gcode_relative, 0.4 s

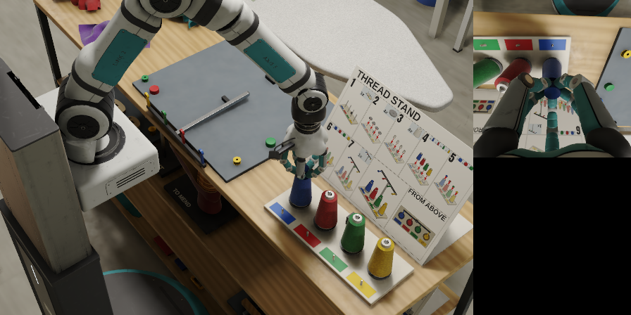R 462 -264 978, 0 0 -100, 78 62 0, 20, tips 0 -16 145, 17 -3 145, 12 15 145, -11 15 146, -16 -7 145. Base. Camera -344 -1069 2259, 41 54 -74, 80 -60 0

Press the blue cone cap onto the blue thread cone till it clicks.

G91 G1 X1.3 Y-0.7 Z7.6 A0.0 B0.0 C0.0 S12.3
M100 (thumb) 0.0 -6.9 6.2
M100 (index) 8.5 -2.4 10.5
M100 (middle) 4.6 5.5 9.3
M100 (ring) -3.3 6.3 10.9
M100 (little) -7.2 -2.9 10.1
